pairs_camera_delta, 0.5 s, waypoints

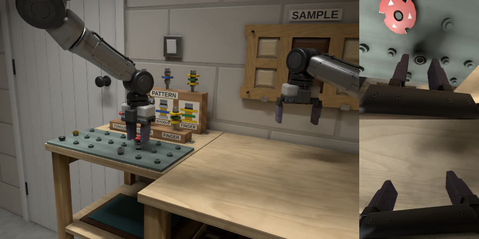R 353 -2 880, -3 97 24, 100 5 -7, 94. L -131 54 924, -3 97 24, 88 14 -45, 39. Base. Camera 325, 3 -97 -24

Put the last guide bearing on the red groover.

R: position x=+0 y=+0 z=+0 | L: position x=+1 y=+4 z=-2 rotation rx=-0.1 ry=+0.1 rz=+0.0 | base forward=+0 left=+0 turn_left=+0.0
